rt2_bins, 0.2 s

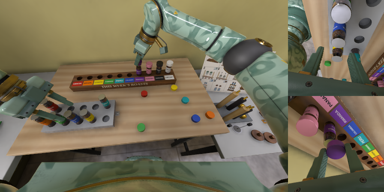R 585 27 146, 14 33 -93, -92 40 0, 36. L 310 283 139, -2 -42 -91, 100 -8 1, 49. Base. Head 0 56. Camera 162 0 452, 56 0 -83, 0 -100 0

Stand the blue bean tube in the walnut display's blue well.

0 133 126 127 129 127 125 200 128 128 128 128 128 128 141 128 128 128 128 128
